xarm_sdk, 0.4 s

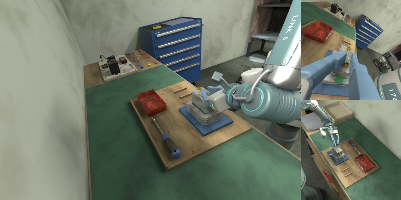R 499 -96 994, -27 -86 -43, -96 19 23, 13. Base. Camera 863 238 1317, -29 -77 -57, -87 46 -16
arm.set_servo_cartesian([498.6, -95.8, 993.9, 151.6, -61.0, -75.7])
arm.set_gripper_position(126)
base.move(0.0, 0.0, 0.0)

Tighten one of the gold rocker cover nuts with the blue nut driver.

arm.set_servo_cartesian([498.1, -94.5, 999.0, 151.6, -61.1, -75.7])
